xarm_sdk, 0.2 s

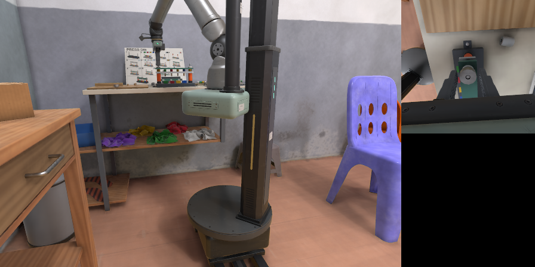R 560 -164 940, -1 0 -100, 73 -69 0, 37. Base. Camera -402 906 876, 51 -82 -26, -85 -52 -1
arm.set_servo_cartesian([559.6, -164.3, 940.2, -179.8, 0.2, 46.6])
arm.set_gripper_position(290)
base.move(0.0, 0.0, 0.0)

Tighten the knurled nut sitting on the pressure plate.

arm.set_servo_cartesian([559.6, -164.2, 940.4, -179.8, 0.2, 73.6])
